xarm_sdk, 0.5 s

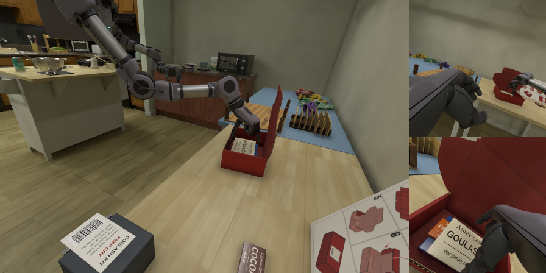R 647 -342 915, 1 0 -100, 87 -50 1, 68, tips 15 -12 122, 25 98 127, 5 45 64, -12 42 57, -28 40 52. L 380 251 1046, 6 -86 -50, -96 9 -26, 33, tips 15 -23 124, 23 -71 125, 5 -71 125, -13 -71 122, -33 -72 109. Base. Camera 308 -973 1241, 22 87 -44, 97 -21 7
right.set_servo_cartesian([646.5, -342.3, 915.0, 179.7, -0.1, 60.0])
right.set_gripper_position(606)
right.move_thumb(14.7, -12.1, 122.3)
right.move_index(25.1, 97.9, 126.8)
right.move_middle(5.0, 44.8, 63.9)
right.move_ring(-11.7, 42.3, 57.0)
right.move_little(-27.6, 39.7, 51.8)
left.set_servo_cartesian([380.2, 250.7, 1046.1, -152.6, -55.6, -118.4])
left.set_gripper_position(294)
left.move_thumb(14.6, -22.8, 124.3)
left.move_index(22.7, -71.2, 124.9)
left.move_middle(5.0, -70.8, 125.1)
left.move_ring(-12.9, -71.2, 121.9)
left.move_little(-33.2, -71.7, 109.4)
base.move(0.0, 0.0, 0.0)

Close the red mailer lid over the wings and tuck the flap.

right.set_servo_cartesian([561.7, -320.3, 958.9, 179.7, 0.1, 68.8])
right.set_gripper_position(627)
right.move_thumb(14.7, -12.1, 123.2)
right.move_index(25.1, 103.9, 124.8)
right.move_middle(5.0, 43.3, 73.5)
right.move_ring(-11.5, 40.6, 65.8)
right.move_little(-27.2, 37.9, 59.0)
left.set_servo_cartesian([380.0, 250.7, 1046.0, -152.6, -55.6, -118.4])
left.set_gripper_position(295)
left.move_thumb(14.7, -22.7, 124.3)
left.move_index(23.1, -70.7, 124.9)
left.move_ring(-12.8, -71.3, 121.9)
left.move_little(-32.9, -71.2, 109.4)
base.move(0.0, -0.1, 0.0)
